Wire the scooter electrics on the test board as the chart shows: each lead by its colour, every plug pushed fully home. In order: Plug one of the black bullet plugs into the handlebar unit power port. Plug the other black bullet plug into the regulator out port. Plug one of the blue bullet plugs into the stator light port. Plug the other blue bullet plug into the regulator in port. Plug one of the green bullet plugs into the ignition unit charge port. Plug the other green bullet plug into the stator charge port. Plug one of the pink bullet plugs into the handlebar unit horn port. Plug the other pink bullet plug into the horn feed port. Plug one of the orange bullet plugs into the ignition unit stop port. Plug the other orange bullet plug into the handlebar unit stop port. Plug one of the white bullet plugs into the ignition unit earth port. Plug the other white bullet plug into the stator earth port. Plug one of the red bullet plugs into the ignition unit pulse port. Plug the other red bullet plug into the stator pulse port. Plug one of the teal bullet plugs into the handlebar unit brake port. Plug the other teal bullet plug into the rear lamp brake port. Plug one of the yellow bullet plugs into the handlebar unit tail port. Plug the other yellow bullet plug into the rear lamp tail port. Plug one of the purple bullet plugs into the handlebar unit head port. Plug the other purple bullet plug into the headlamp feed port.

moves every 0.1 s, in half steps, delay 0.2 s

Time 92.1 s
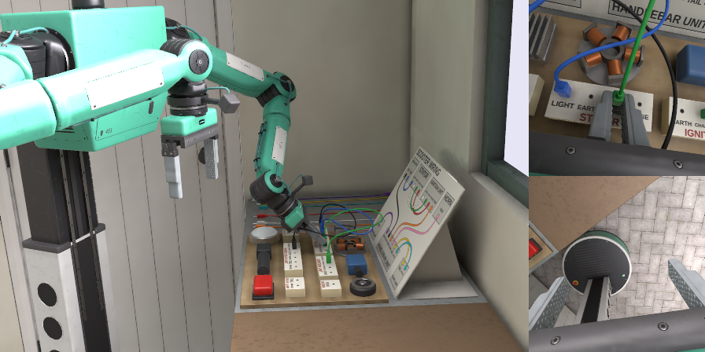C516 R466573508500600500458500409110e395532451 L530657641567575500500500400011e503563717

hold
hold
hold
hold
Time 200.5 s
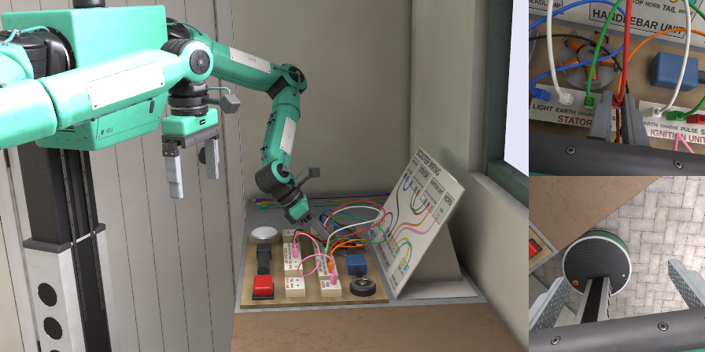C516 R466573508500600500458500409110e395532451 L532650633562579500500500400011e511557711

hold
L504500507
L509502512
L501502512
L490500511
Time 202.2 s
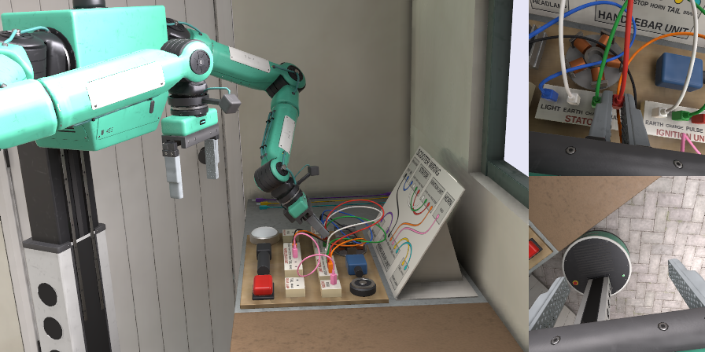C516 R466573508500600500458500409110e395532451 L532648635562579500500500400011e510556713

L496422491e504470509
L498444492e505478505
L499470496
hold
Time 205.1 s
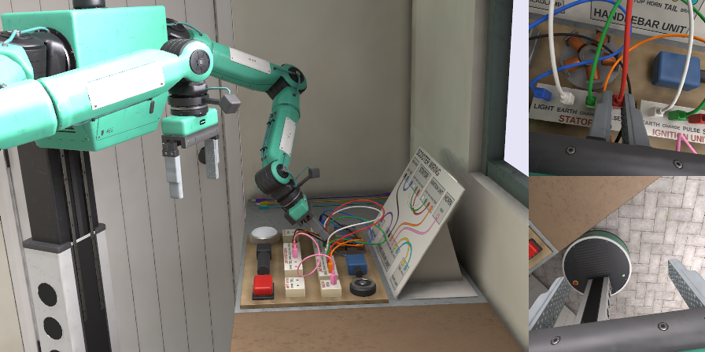C516 R466573508500600500458500409110e395532451 L532650634562579500500500400011e511557711

hold
hold
hold
hold
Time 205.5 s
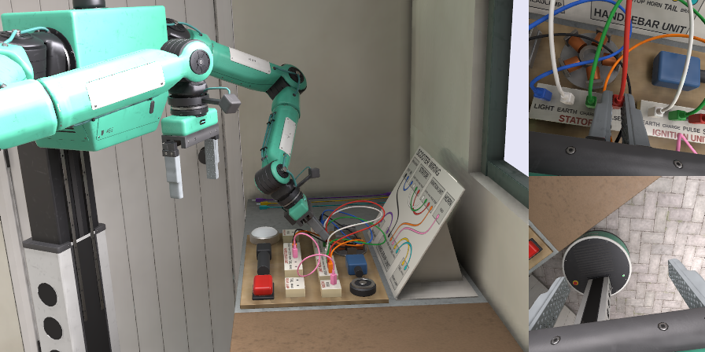C516 R466573508500600500458500409110e395532451 L532650634562579500500500400011e511557711

L498502500
L498508500
L500510500
L500510500
L498510500
L496510501
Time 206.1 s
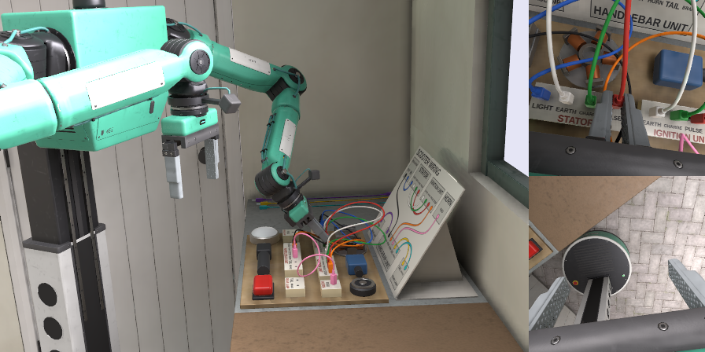C516 R466573508500600500458500409110e395532451 L532652634562579500500500400011e510558711

L497510503
L499512502
L500512502
L500512502
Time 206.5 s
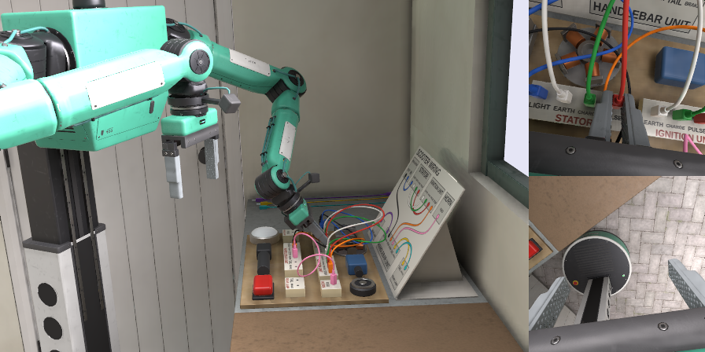C516 R466573508500600500458500409110e395532451 L532654634562579500500500400011e510559710

L500512502
L500516502e503504489
L500518502
L500518502
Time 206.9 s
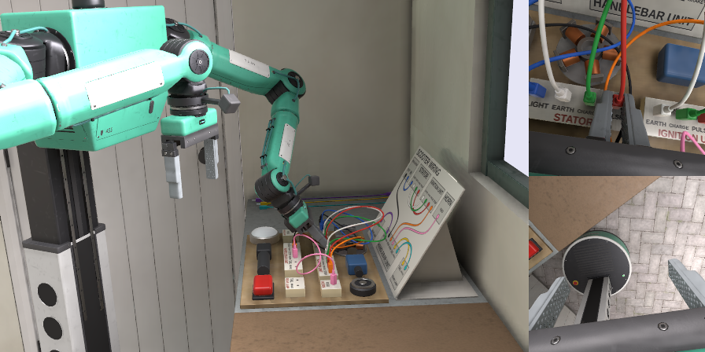C516 R466573508500600500458500409110e395532451 L532656634562578500500500400011e510560709

L500500502500500500500
hold
hold
hold
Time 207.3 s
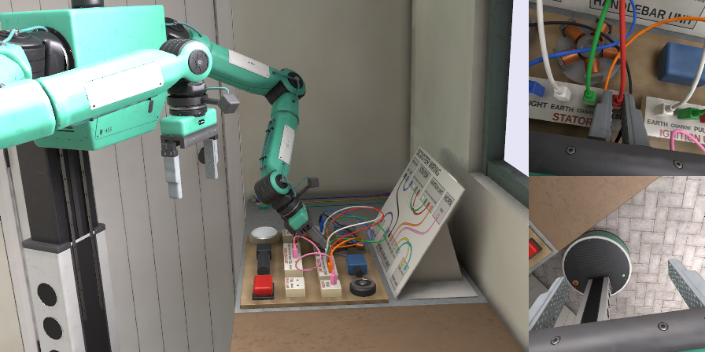C516 R466573508500600500458500409110e395532451 L532657634562578500500500400011e510560709

hold
hold
L500498502
L500496500
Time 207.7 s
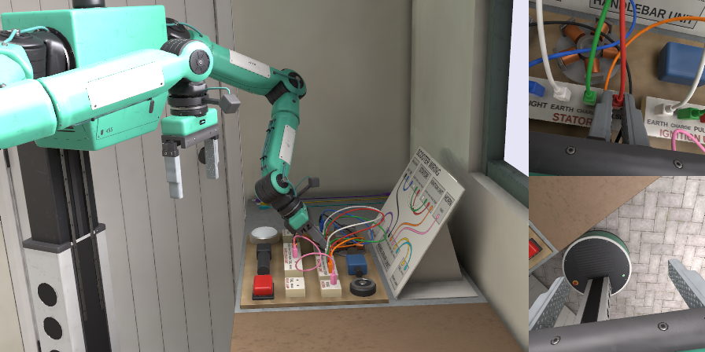C516 R466573508500600500458500409110e395532451 L532657634562578500500500400011e510560709

hold
hold
hold
L500496502500500500514
L500496502500500500507
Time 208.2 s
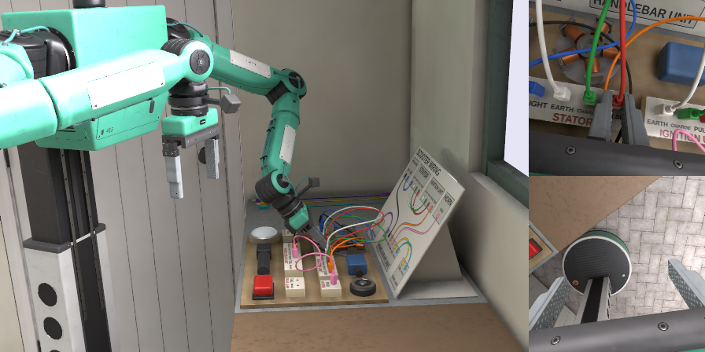C516 R466573508500600500458500409110e395532451 L532657634562579500500500400011e510560709

hold
hold
L494496500
L490488501
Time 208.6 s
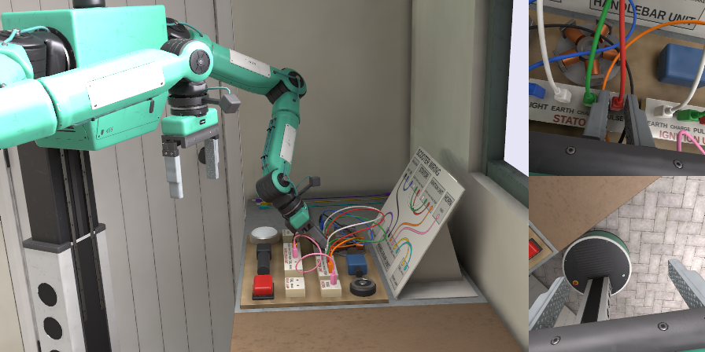C516 R466573508500600500458500409110e395532451 L532656634562579500500500400018e510560710

L484476502502502500500
L476462504
L473444509506508499500
L476426518514518497500e502458524
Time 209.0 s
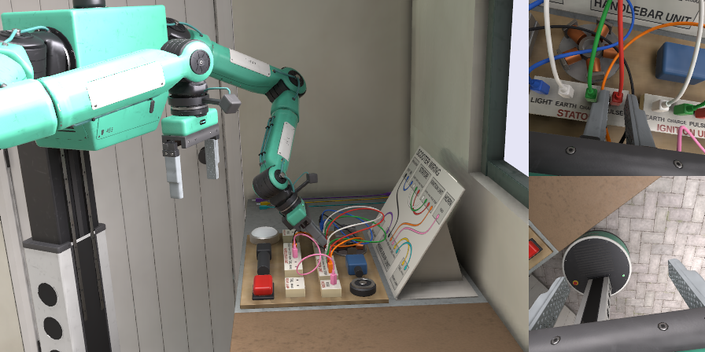C516 R466573508500600500458500409110e395532451 L529651634562579500499501400018e510558711

L481410530522528497506e501438537
L487396540530536497500
L496394550538544497500
L507402560542548496500
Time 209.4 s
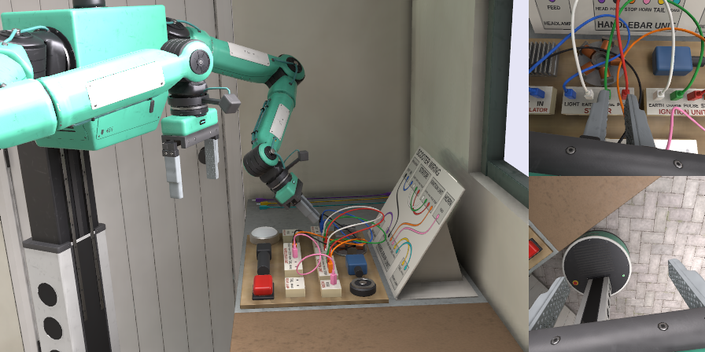C516 R466573508500600500458500409110e395532451 L525633640563577499480516403024e509546720

L522420571544548495500
L537442581544548495500
L550466591545548497500
L560484600545548497500
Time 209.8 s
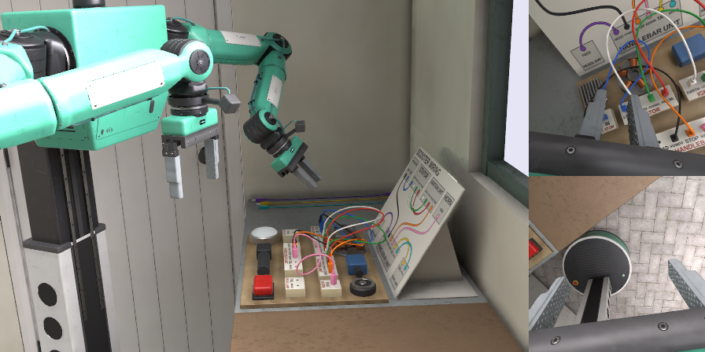C516 R466573508500600500458500409110e395532451 L530615654566575500449544426024e497531737

L568494607544548495500
L571498608546548495500
L570498606546548495500
L570496606547548496500
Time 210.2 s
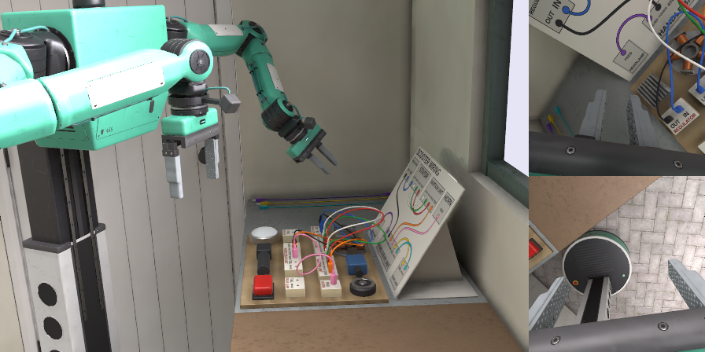C516 R466573508500600500458500409110e395532451 L544614677568574500431564467024e479524750

L568496607547546496500
L568496607546546495500e469494514
L568498607547546496500e480498509
L568498607548546496500e493498504
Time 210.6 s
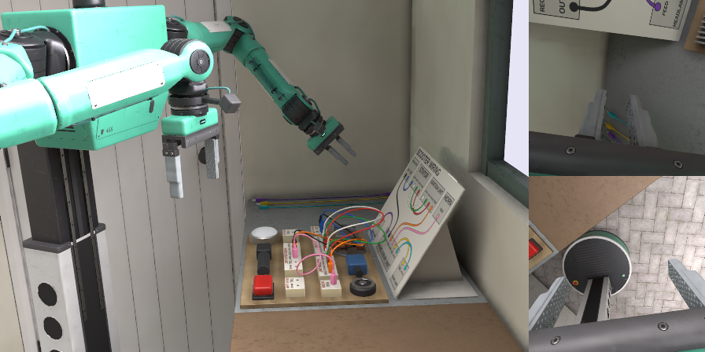C516 R466573508500600500458500409110e395532451 L560614700570571500429569515024e469521755

L567502603548546496500e508498498
L564512597548544496500e521502493
L558530591548544496500e533510485
L550552582548544496500
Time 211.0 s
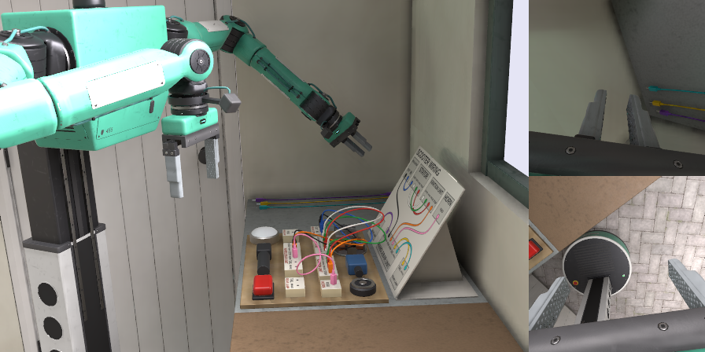C516 R466573508500600500458500409110e395532451 L575615722572569500444557560024e469520755

L541564566546540495500
L529568550540534496500
L522566538534530496500
L519566532530528497500
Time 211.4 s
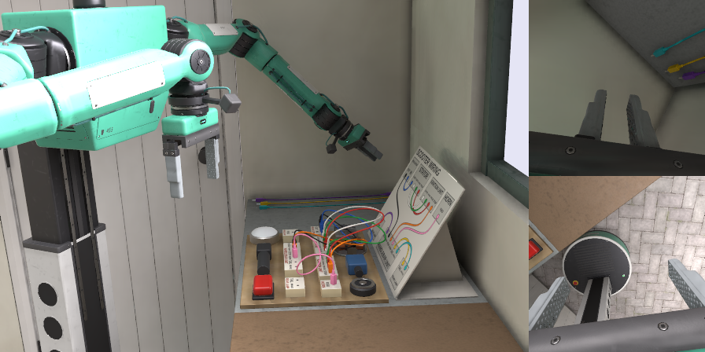C516 R467573508500600500458500409110e395532451 L585628738574567501469534589024e480525750

L520568532530526497500
L522568531530524497500
L524568529528522497500
L525566527524520498500
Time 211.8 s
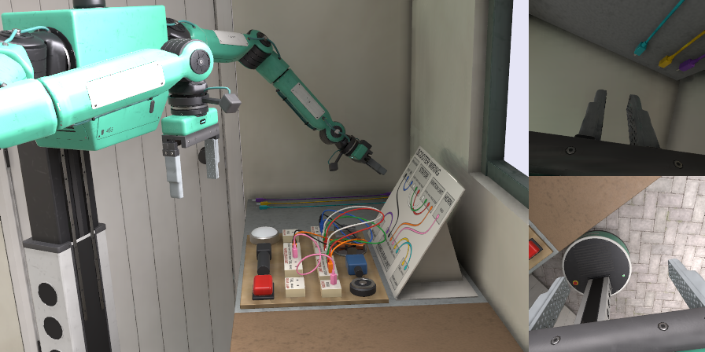C516 R466573508500600500458500409110e395532451 L590641744576566501486515598024e487532745

L521554519516514500500
L515534509508508500500
L511514501
hold
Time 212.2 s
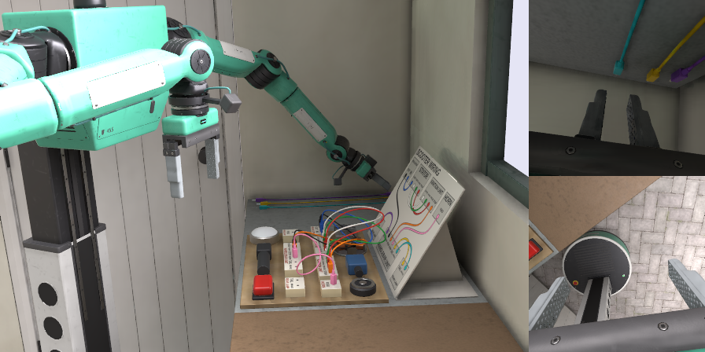C516 R467573508500600500458500409110e395532451 L595655750576565501499500600024e493549735

hold
hold
hold
L497498497
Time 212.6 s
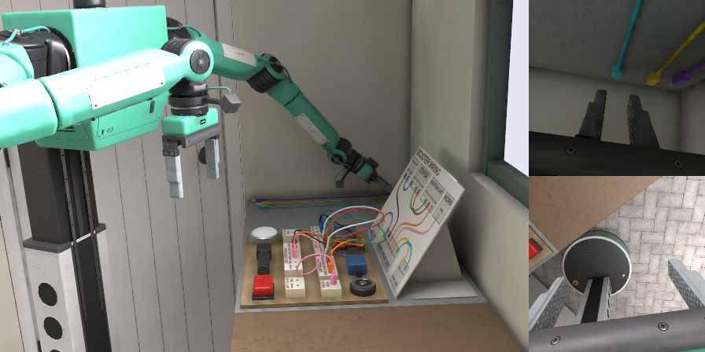C516 R466573508500600500458500409110e395532451 L596656750576565501499500600024e494550734

L499500496
L508510498
L518520498
L528530495
L528534497
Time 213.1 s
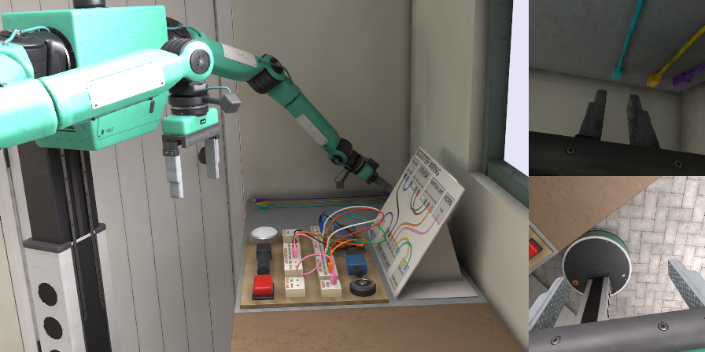C516 R466573508500600500458500409110e395532451 L597658750576565501499500600024e497554730

L521524495
L509512496
L500502500
hold
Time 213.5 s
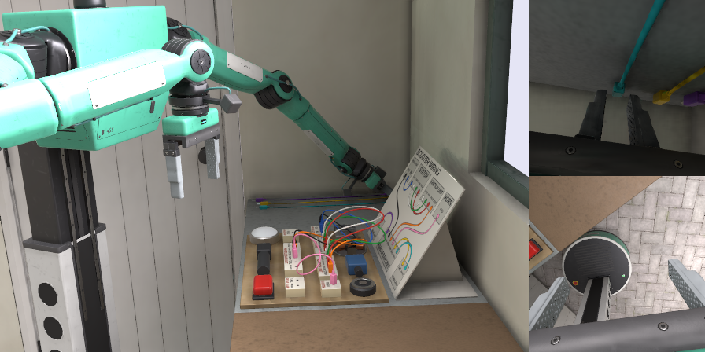C516 R467573508500600500458500409110e395532451 L603664749576565500499500600024e501562720

hold
hold
hold
hold
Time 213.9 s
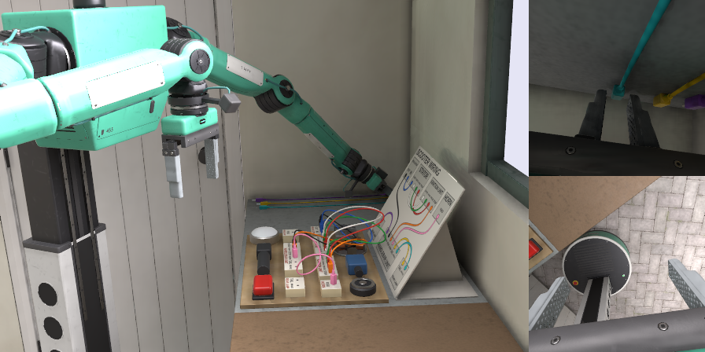C516 R466573508500600500458500409110e395532451 L603665750576565501499500600024e502564718

L495496497
hold
hold
hold
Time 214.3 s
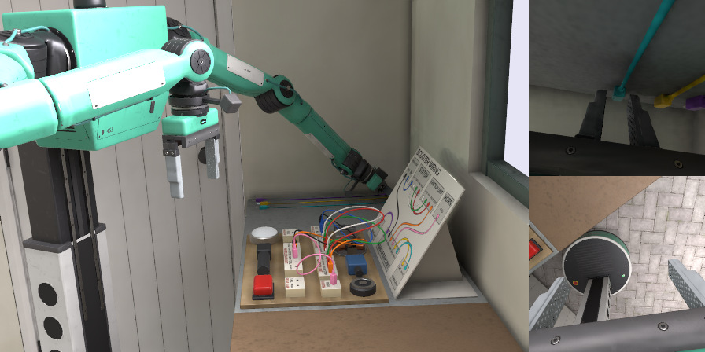C516 R466573508500600500458500409110e395532451 L603665749576565501499500600024e502564718

hold
L497498497
L495502497
L495504497
L496502499
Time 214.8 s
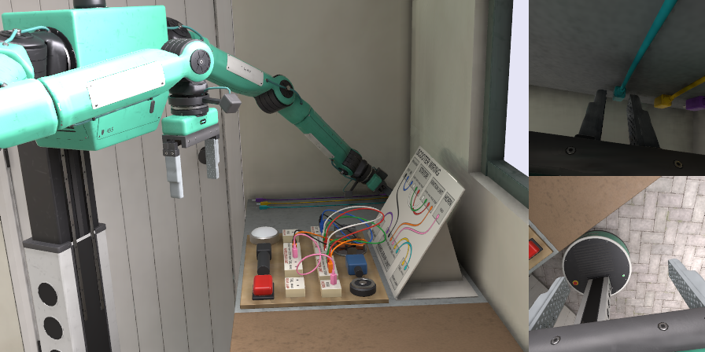C516 R466573508500600500458500409110e395532451 L603666749576565501499500600024e502565718

L498500499
L498500499
L498502499
L498506499
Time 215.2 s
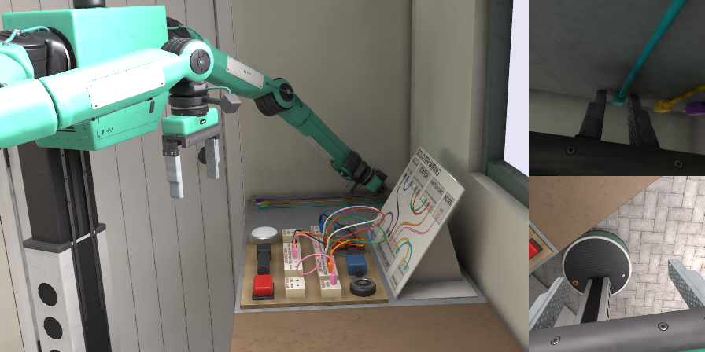C516 R466573508500600500458500409110e395532451 L603666749576565501499500600024e502567716

L498498499
hold
hold
hold
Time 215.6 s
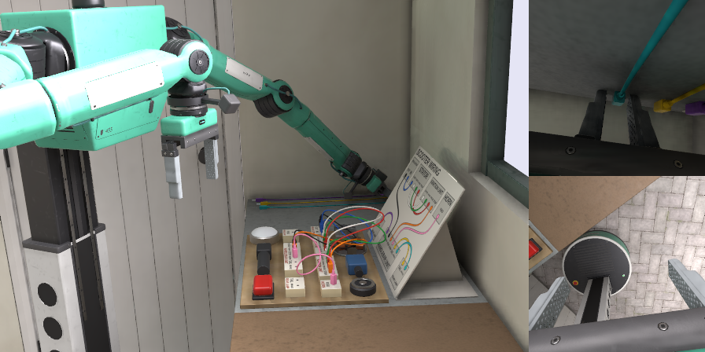C516 R466573508500600500458500409110e395532451 L603666750576564501499500600024e502567716

hold
hold
L497498497500502500476
hold
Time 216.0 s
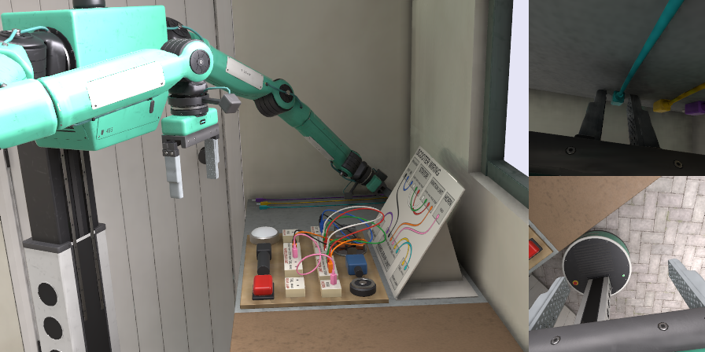C516 R466573508500600500458500409110e395532451 L603666750576565501499500600024e502567716

hold
hold
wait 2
L494492500
L491480498500498500500
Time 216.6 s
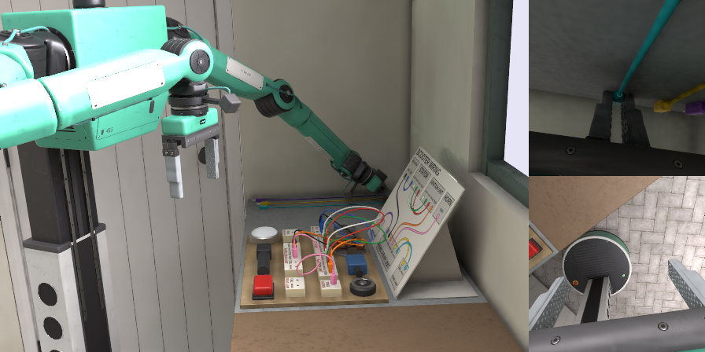C516 R466573508500600500458500409110e395532451 L603666750576565500500500600011e502567716

L486458493496494499500
L478440487490492501500
L477436481485490500500
L478440477484488500500
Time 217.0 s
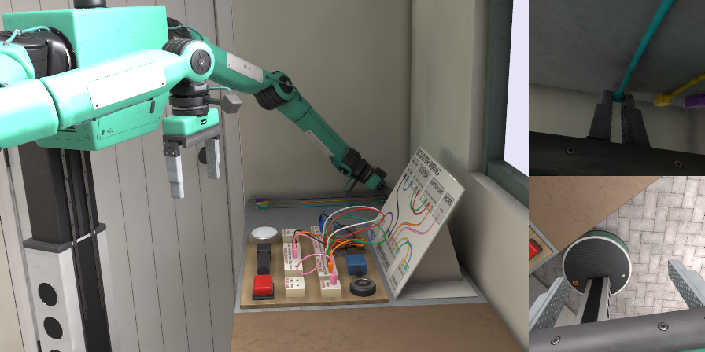C516 R467573508500600500458500409110e395532451 L602661749576565502496502600011e499555728

L481444474484488500500
L483446473485488500500
L481444472484486500500
L478440470480482501500
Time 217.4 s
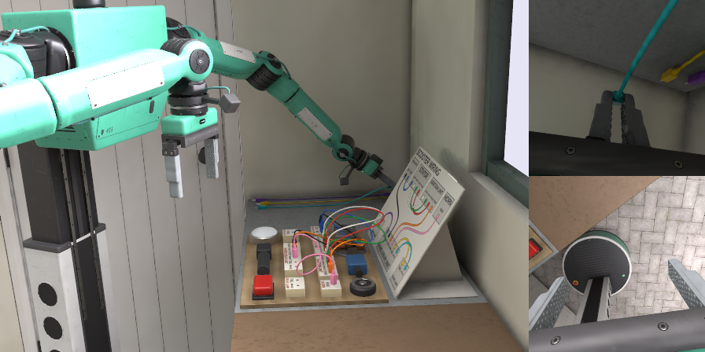C516 R466573508500600500458500409110e395532451 L598650744576565501488513598011e492544738

L476440469478480503500
L474440470478480502500
L473434466474478502500
L470428462472476503500
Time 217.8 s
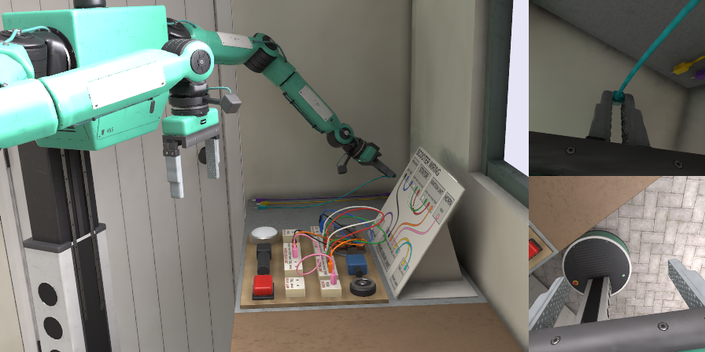C516 R466573508500600500458500409110e395532451 L594638737575566501475527593011e489530743

L468426456469474502500
L459428442464468503500
L448434424459464502500
L440452410459464502500
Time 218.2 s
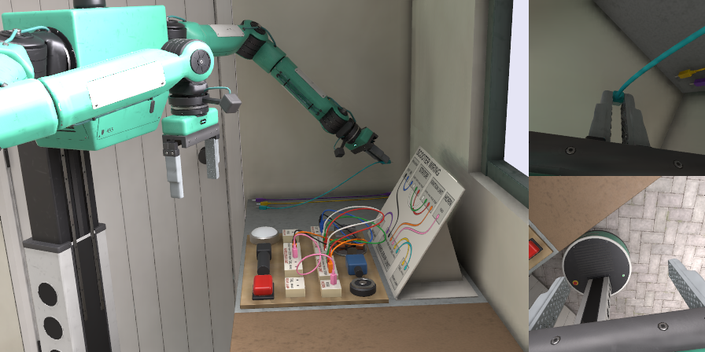C516 R466573508500600500458500409110e395532451 L588625730574567501460543581011e482524749

L436472403459462502500
L432486395457462503500
L431494392457462503500
L429498390459462502500
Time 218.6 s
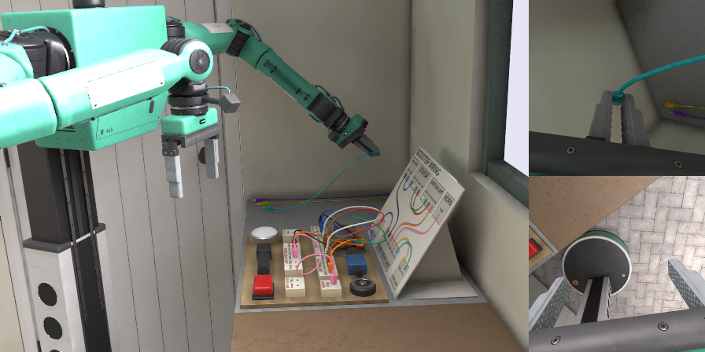C516 R466573508500600500458500409110e395532451 L574614709572569501438564546011e472523753

L427500391459462502500
L426500389459462502500
L427498391459460502500
L427498391459460502500
